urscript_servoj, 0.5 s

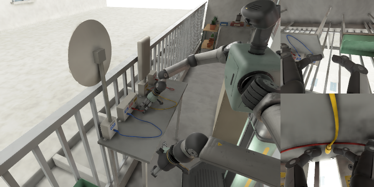R joints 53 43 -73 93 -55 -48 43, 623 -240 4, 49 -9 -86, 26 96 6, 28, tips 0 -23 129, 23 105 127, 0 22 131, -23 101 131. L joints 108 100 -114 125 -56 0 5, 443 400 169, 43 -29 -86, 34 93 -14, 22, tips 0 21 129, 23 -101 131, 0 -19 131, -23 -103 129. Torso joints 759. Base. Camera 386 882 866, 21 -81 -55, -97 -23 -3
servoj([0.9324, 0.7538, -1.2765, 1.6206, -0.9540, -0.8396, 0.7556]) # right
rq_move(199) # right
set_thumb([0.000, -0.023, 0.129]) # right
set_index([0.023, 0.105, 0.127]) # right
set_middle([0.000, 0.022, 0.131]) # right
set_ring([-0.023, 0.101, 0.131]) # right
servoj([1.8876, 1.7467, -1.9870, 2.1760, -0.9795, -0.0068, 0.0908]) # left
rq_move(210) # left
set_thumb([0.000, 0.021, 0.129]) # left
set_index([0.023, -0.101, 0.131]) # left
set_middle([0.000, -0.019, 0.131]) # left
set_ring([-0.023, -0.103, 0.129]) # left
set_torso([0.759])
set_base([0.000, 0.000, 0.0000])

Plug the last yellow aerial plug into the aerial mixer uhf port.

servoj([0.9119, 0.7080, -1.2542, 1.6176, -1.0328, -0.9396, 0.8999]) # right
rq_move(198) # right
set_thumb([0.000, -0.024, 0.129]) # right
set_ring([-0.023, 0.103, 0.128]) # right
set_index([0.023, -0.103, 0.129]) # left
set_ring([-0.023, -0.102, 0.130]) # left
set_base([0.000, 0.000, -0.0001])
